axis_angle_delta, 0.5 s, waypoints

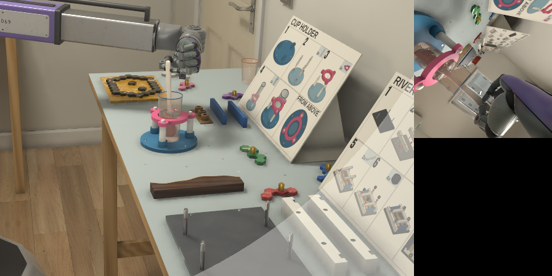R 706 -278 189, -69 -73 -2, 73 -69 0, 0, tips 18 37 104, 19 58 104, 7 33 70, -8 29 64, -17 31 56. Base. Camera 818 -1888 659, 0 93 -37, 100 2 4

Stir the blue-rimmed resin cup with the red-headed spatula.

position: 2.0 -2.0 0.0; rotation: 0.10 -0.04 -0.99 0.2; thumb: -0.1 0.2 -0.2; index: 0.1 -0.6 -0.3; middle: 0.0 0.0 0.0; ring: 0.0 0.0 -0.1; little: 0.1 0.0 0.1
base: 0.0 0.0 0.0
